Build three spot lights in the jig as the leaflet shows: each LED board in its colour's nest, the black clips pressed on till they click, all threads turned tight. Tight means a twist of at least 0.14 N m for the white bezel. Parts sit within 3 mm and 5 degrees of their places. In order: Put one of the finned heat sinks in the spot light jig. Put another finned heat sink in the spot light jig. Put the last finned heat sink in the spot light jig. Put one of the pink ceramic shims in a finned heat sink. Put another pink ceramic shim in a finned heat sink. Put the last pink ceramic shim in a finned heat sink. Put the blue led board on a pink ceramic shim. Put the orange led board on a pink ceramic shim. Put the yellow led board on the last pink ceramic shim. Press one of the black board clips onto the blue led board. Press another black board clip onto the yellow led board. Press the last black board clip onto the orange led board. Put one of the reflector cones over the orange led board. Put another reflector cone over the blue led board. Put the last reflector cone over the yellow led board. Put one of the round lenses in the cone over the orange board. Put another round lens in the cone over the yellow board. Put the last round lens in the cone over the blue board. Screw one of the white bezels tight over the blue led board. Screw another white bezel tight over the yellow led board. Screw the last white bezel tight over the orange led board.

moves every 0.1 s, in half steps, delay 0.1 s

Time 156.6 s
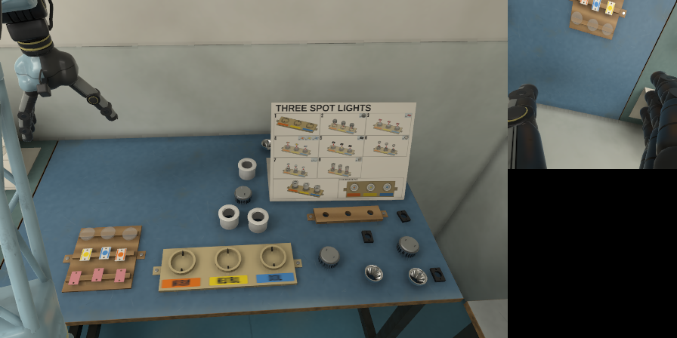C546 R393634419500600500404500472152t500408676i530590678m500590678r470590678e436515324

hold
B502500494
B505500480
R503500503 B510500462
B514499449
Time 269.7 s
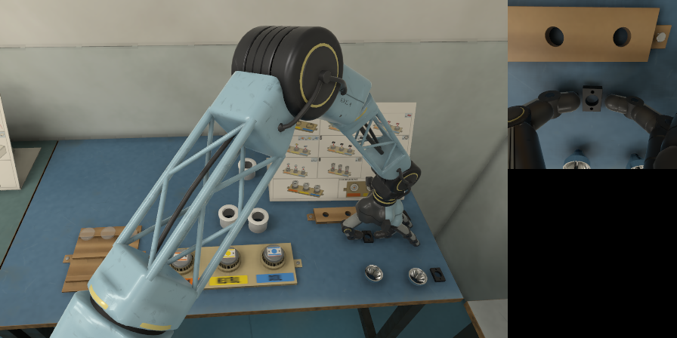C546 R584716395502600500600498503031t500472658i530624657m500527660r470624657e512563359

R500500500
hold
Rt500499501
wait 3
Rt500501501m500499500
Rt500504500m500496500
Rt500505500m500495500
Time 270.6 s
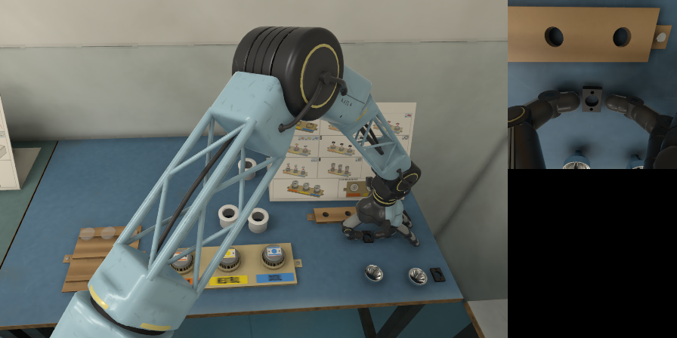C546 R584716395502600500600498503031t500472658i530624657m500526660r470624657e512563359

Rm500495500
Rt500503500m500495500
Rt500503500m500495500
Rt500499499m500499499r500500501
Rt500500499i500496503m500496498r500497503
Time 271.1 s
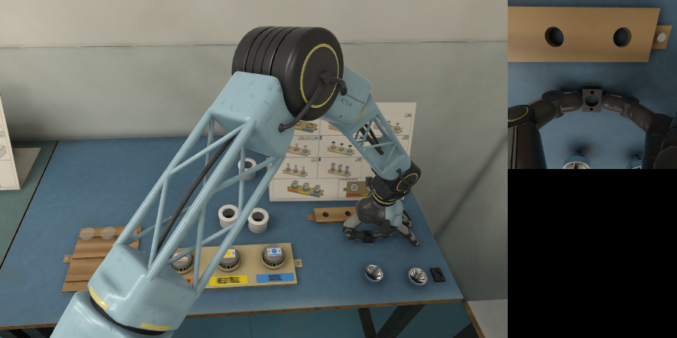C546 R584716395502600500600498503022t500476658i530624657m500521660r470624657e512563359

Rt500502498i500493506m500494496r500493506
Ri500492506r500493506
Rt500505499i500492506m500493498r500492506
Ri500492506r500492506
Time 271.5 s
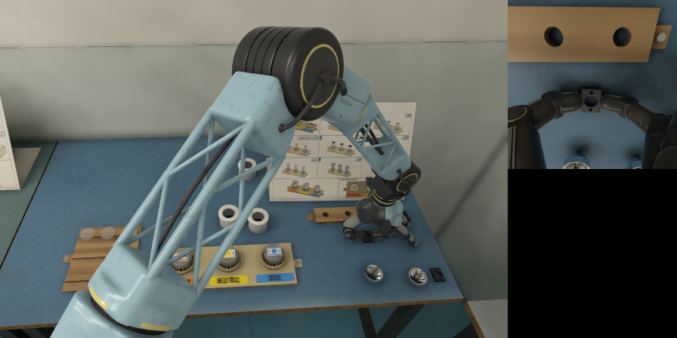C546 R585716395502600500600498503021t500475657i530618662m500520659r470619661e512563359

Ri500492505r500492506
Rt500505498i500492505m500493497r500492505
R498494500i500492505m500492497r500492505
R496484499t500505498i500492505r500492505
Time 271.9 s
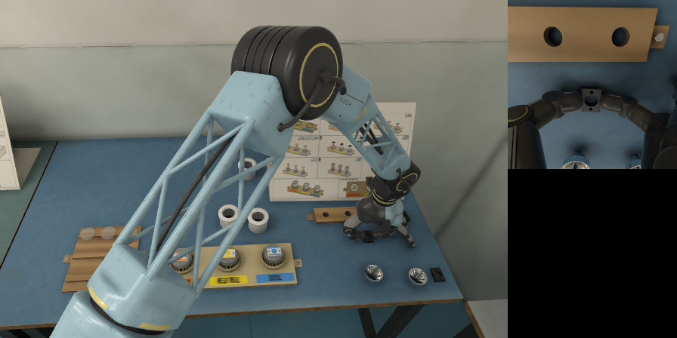C546 R585716395503600500600497503020t500476658i530613666m500520660r470613666e511563359

R482474500500510502500i500492505r500492505
R461466500500522502500i500492505r500492505
R428464500501542502500i500492504r500492505
R401468500502562500500i500491504r500492504
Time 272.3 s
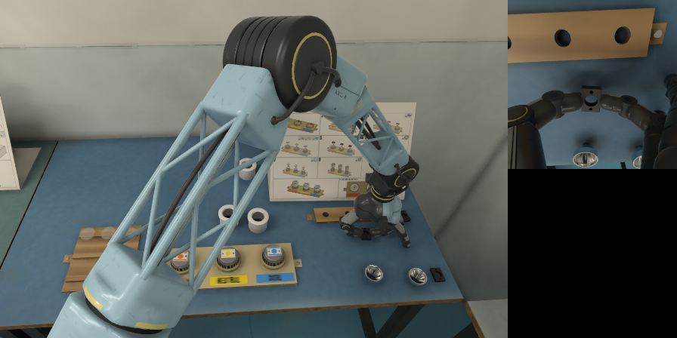C546 R581712395502600500600498495020t500476658i530604672m500519660r470604672e507559359

R385474492500572500500
R378476484500574502500
R382478470500574502500r500498501
R386480459500574502500
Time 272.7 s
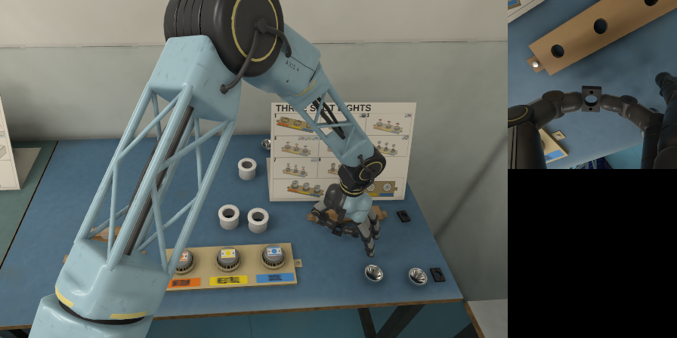C546 R559706393502600500587499450020t500476658i530595675m500519660r470596676e489549362

R388484453500574502500
R389486450500574502500
R399488452500568502500
R407490458499560504500
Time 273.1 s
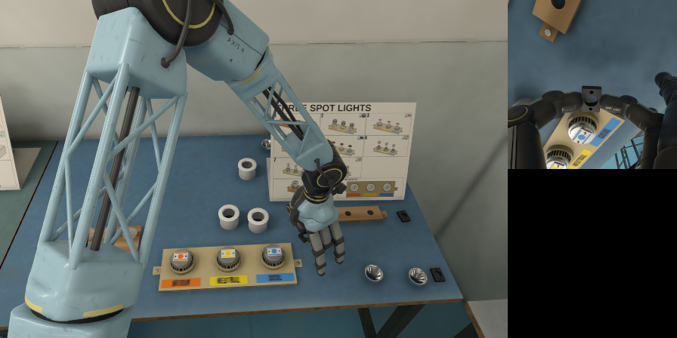C546 R536702384501600501548500413020t500476658i530595676m500519660r470595676e470539360

R428494466500548502500
R445496474498538501500
R464502481498524501500
R476508490500512502500
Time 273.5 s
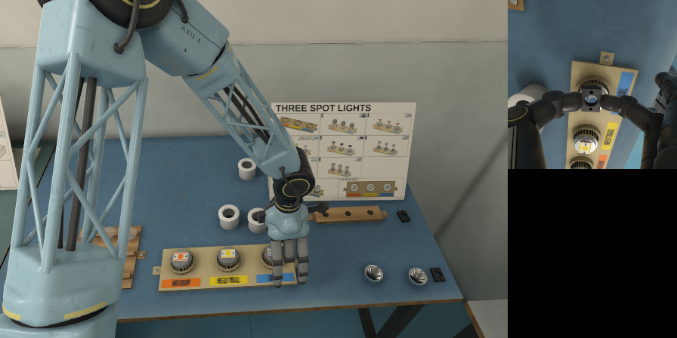C546 R520700377501600501513500401020t500476658i530595676m500519660r470595676e458534357

R489510493500504502500
R497508497
hold
R500504502
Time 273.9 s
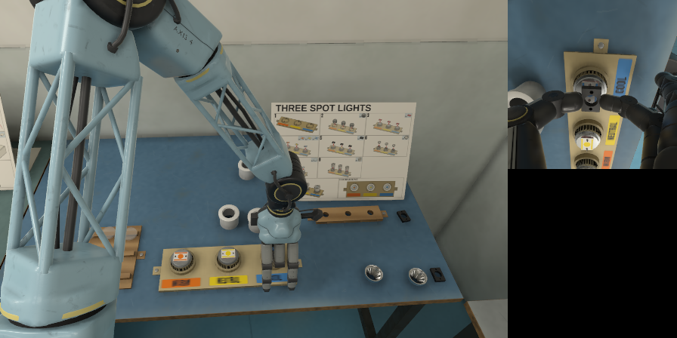C546 R517702375500600500507500400020t500476658i530595676m500519660r470595676e457535358

hold
hold
hold
hold
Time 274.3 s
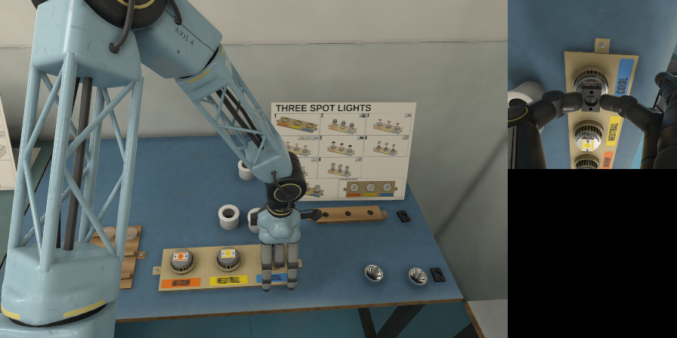C546 R517702375500600500508500400020t500476658i530595676m500519660r470595676e458535358

R500502500
R500504502500502498500
R500506502
R500506500
R500506498
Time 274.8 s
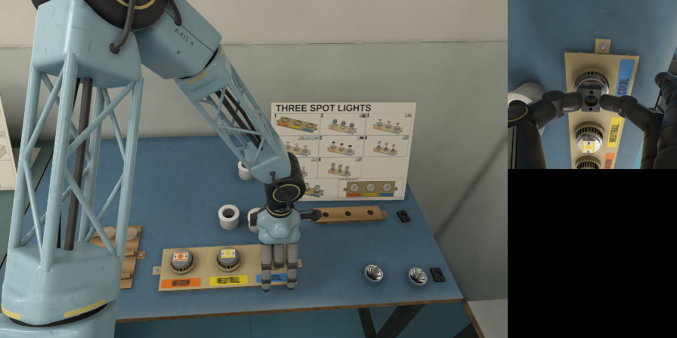C546 R517703375500600500507500400020t500476658i530595676m500519660r470595676e457535358

R500506500
R500508500
R500508500
R500500500
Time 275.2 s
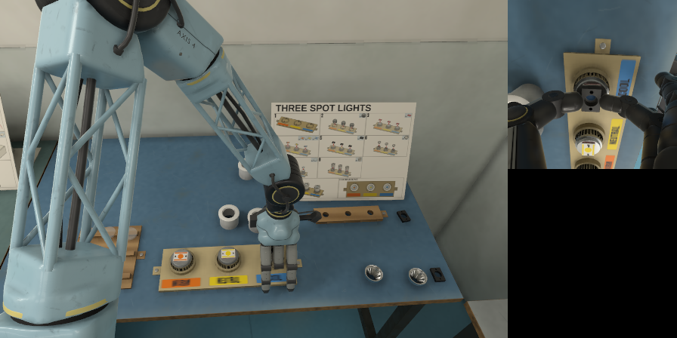C546 R517704375500600500507500400020t500476658i530595676m500519660r470595676e458536359

hold
hold
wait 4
R500504500t500510495i500504499m500486493r500504498
R500508500t500515492m500479488
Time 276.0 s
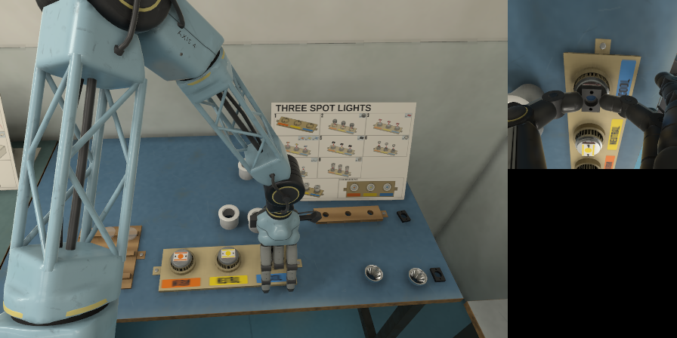C546 R517704375500600500507500400020t500476658i530595676m500519660r470595676e458536359

R500512500t500515492i500501500m500477487r500502499
R500516498t500515493i500498501r500499500
R500520498i500497501r500497501
R500524500i500497501m500476487
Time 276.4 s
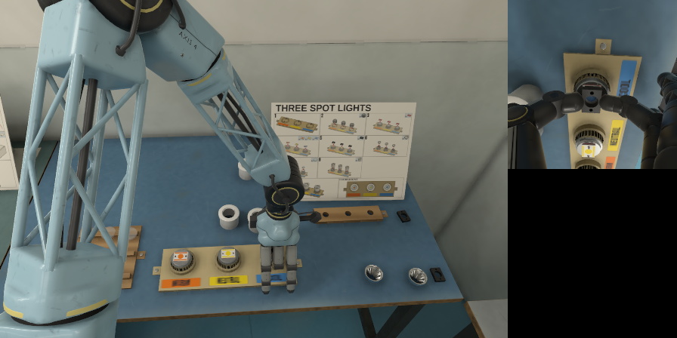C546 R517705375501600501507500400019t500477656i530598675m500519659r470597675e459537359

R500526500m500476488
R500530498
R502500500500500500500
R500500500
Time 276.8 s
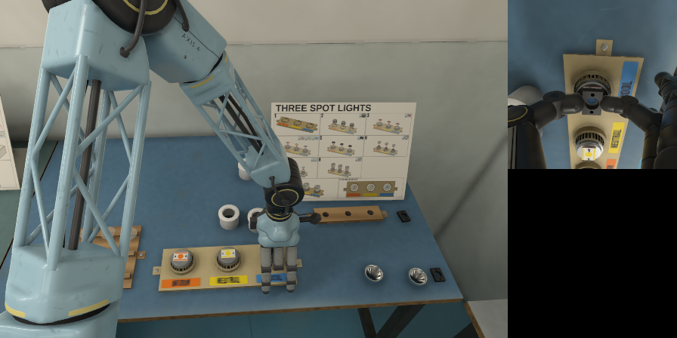C546 R517706376501600501507501400018t500478654i530595676m500520657r470595676e460537360

hold
R500504498
hold
hold
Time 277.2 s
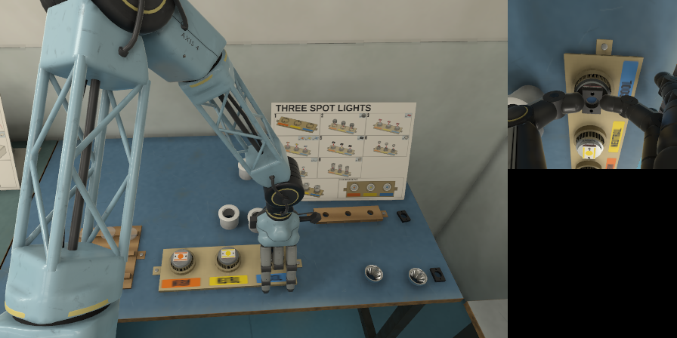C546 R517705376501600501507501400018t500477656i530595676m500519658r470595676e459537359

R500502498498500501500t500512495m500479490
R500500498t500505498m500491496
Rt500500499m500499500
Rt500499500m500500499
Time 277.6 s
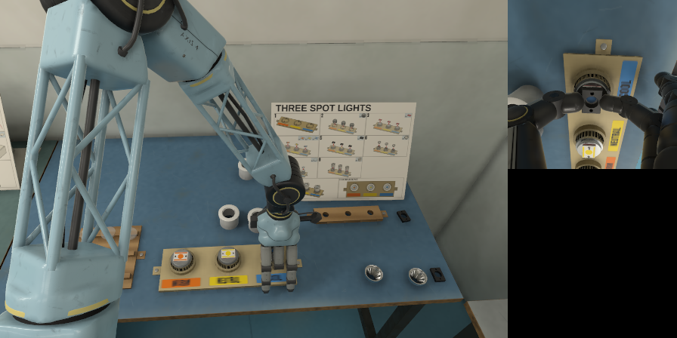C546 R517705376500600500507500400019t500477656i530595676m500519659r470595676e459537360

Rm500500499
Rt500499500m500500499
Rt500498500m500501500
R500502498t500495501i500507497m500505501r500507497
Rt500494501i500518490m500507501r500518490
Rt500494502i500520489m500505501r500520488
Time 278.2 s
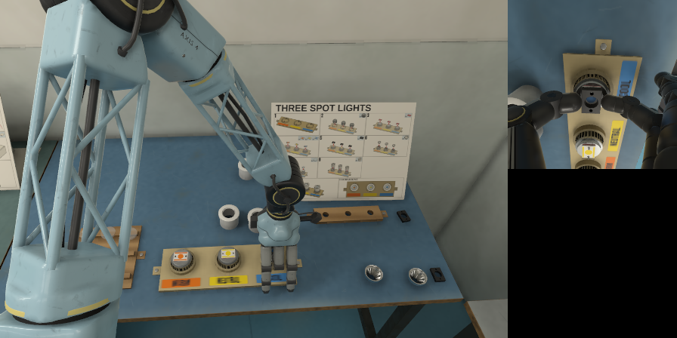C546 R517705375500600500507500400025t500474656i530596676m500522659r470596675e459537360

Rt500498501i500518488r500518488
Rt500500501i500513490r500513490
R500498500t500502500i500509492r500509493
R500490500i500506495
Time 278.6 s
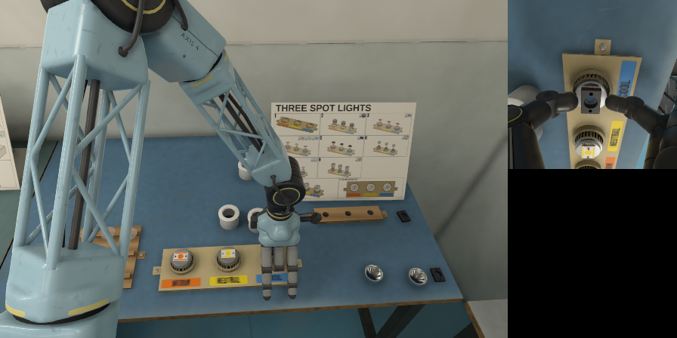C546 R517705375500600500507500400034t500469658i530618663m500527660r470619662e459537360

R504484501500496500500t500501500r500503497
R526482511500484500500i500502499
R558486523500468498500
R595494534500450498500
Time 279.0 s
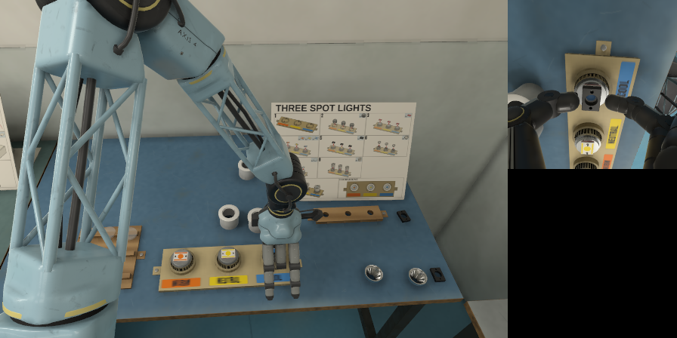C546 R518703376500600500511500401033t500471658i530624657m500527660r470624658e459536359

R617502542500434500500
R629506547500428500500
R630508549500428500500
R628508549500428498500
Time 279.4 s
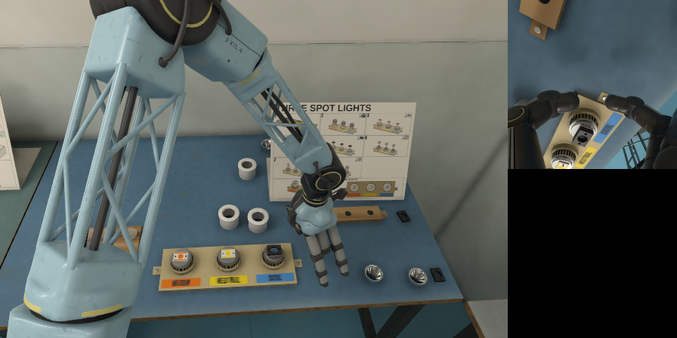C546 R541703384500600500552500414033t500471658i530625657m500527660r470624657e474541361

R630508549500426498500
R630508549502426499500
R629508547502428499500
R629508547502428499500
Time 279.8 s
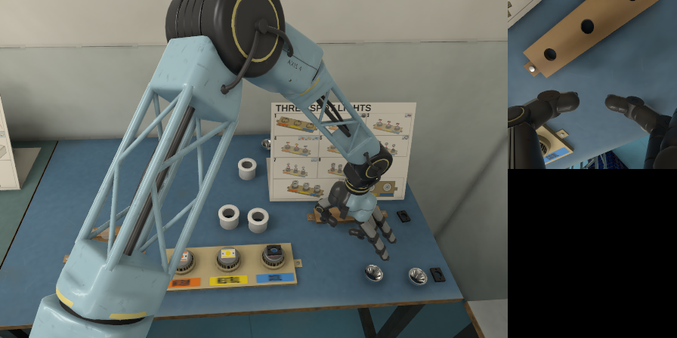C546 R567704395501600499588499453033t500471658i530625657m500527660r470624657e494551362

R628508549500428498500
R630508549500428498500
R626508548502428499500
R615510543502436499500
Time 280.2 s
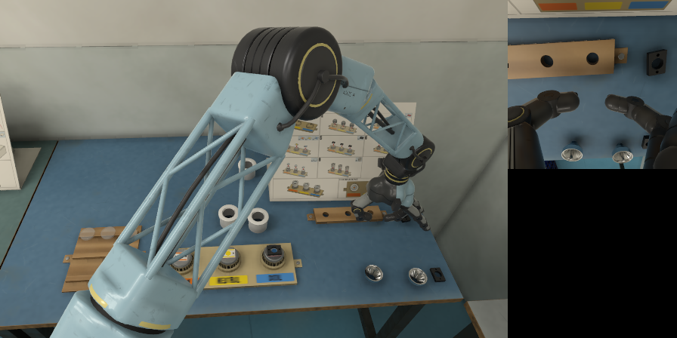C546 R594706404501600499600499503033t500471658i530625657m500527660r470624657e514566359

R596514536503446497500
R564522526503464497500
R537526517502480499500
R516522510502492499500
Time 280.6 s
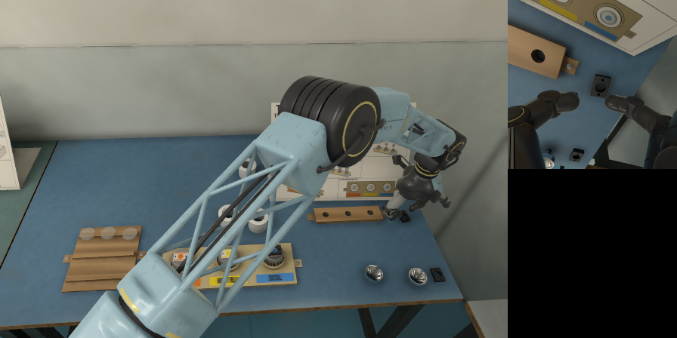C546 R614709411501600500591499542033t500471658i530625657m500527660r470624657e529582356

R503514505
hold
R498502500
hold
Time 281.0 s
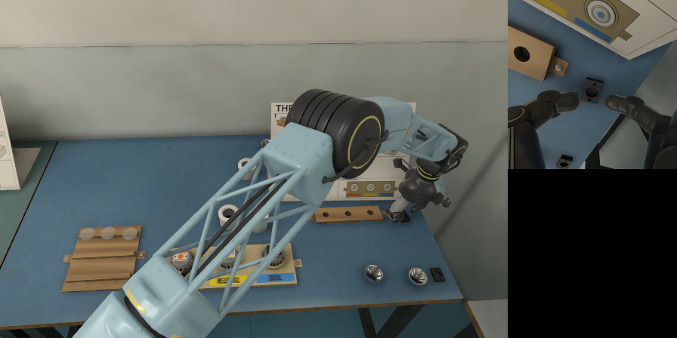C546 R616712413502600501589498545033t500471658i530625657m500527660r470624657e531586356

hold
hold
R499502504500498502500m500499500
R497504505497498503500
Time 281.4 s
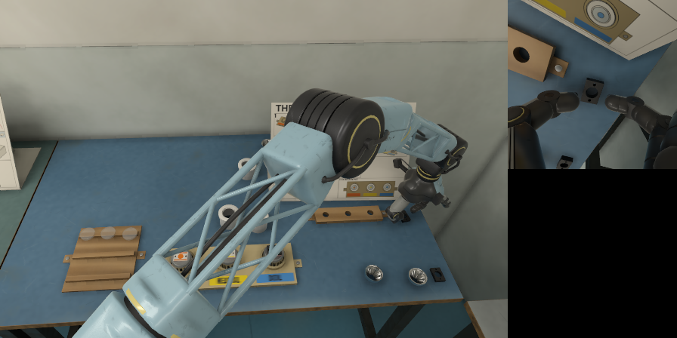C546 R616713413502600501589498545033t500471658i530625657m500527660r470624657e531586356

R497508503497498503500
R498510501
R500512500
R500510500
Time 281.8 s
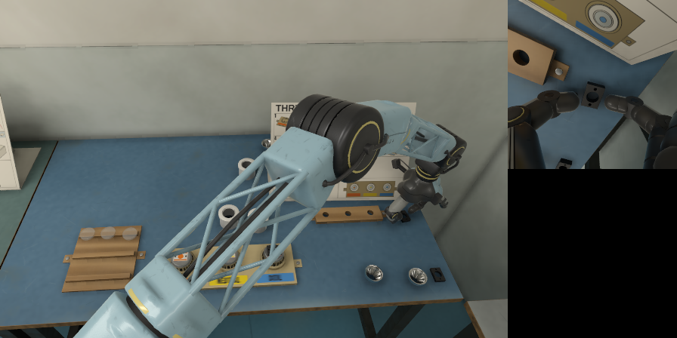C546 R615714413500600500589500546032t500471658i530625657m500526660r470624657e532589357

R500510500
R500508500
R500508500
R500506500
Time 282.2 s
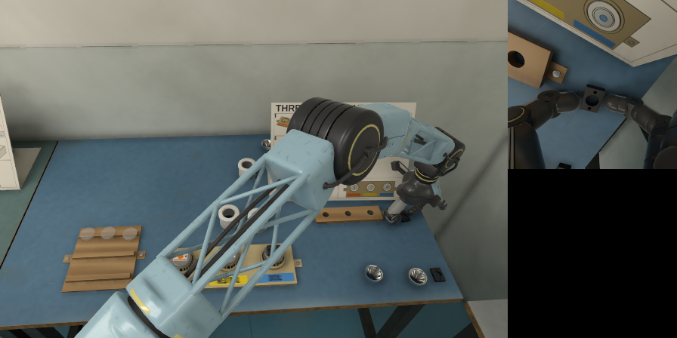C546 R616716414500600500589500546032t500471658i530625657m500526660r470624657e532590357

R500500500
Rm500501501
hold
Rt500501501
Rt500501500
hold
R500500500
Rt500504500m500496500
R500502500t500505500m500495500
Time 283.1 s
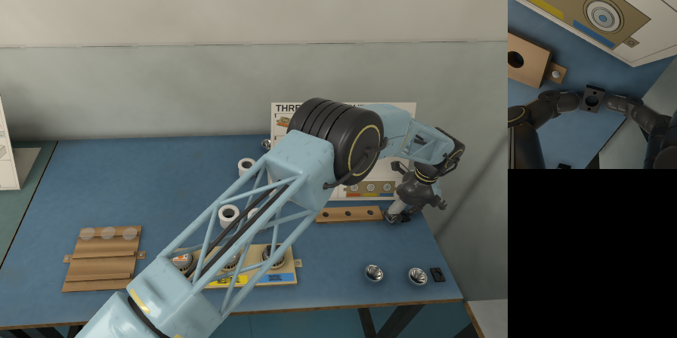C546 R616716414500600500589500546031t500471658i530625657m500526660r470624657e532591357

hold
Rt500503500m500495500
Rt500499500m500499500
Rt500500499i500498501m500496498r500498502
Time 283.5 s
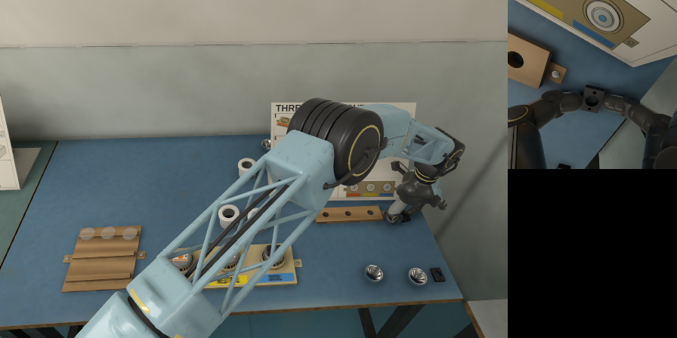C546 R616716414500600500589500546023t500475658i530625657m500522660r470624657e532591357

Rt500502498i500494505m500494497r500495504
Rt500503498i500493506m500493497r500493506
Rt500504499i500492506m500493498r500492506
Rt500505499i500492506r500492506
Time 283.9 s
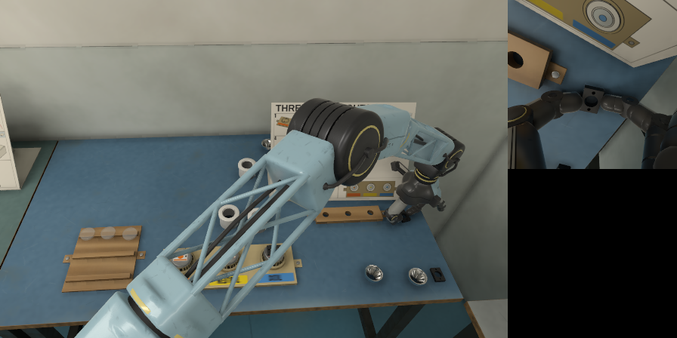C546 R616717414500600500589500546022t500475657i530619662m500520659r470619661e532591357

Ri500492506r500492506
Ri500492505m500493497r500492505
R500502500i500492505r500492505
R500496500i500492505r500492505
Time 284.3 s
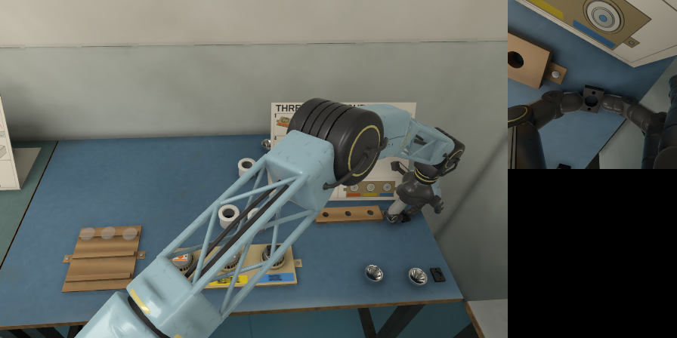C546 R616717414500600500589500546021t500475657i530609669m500520659r470610668e532591357

R500484500i500492505r500492504
R500462500i500492504r500492504
R498438500i500495502r500493504
R473428491500510500500e464432503
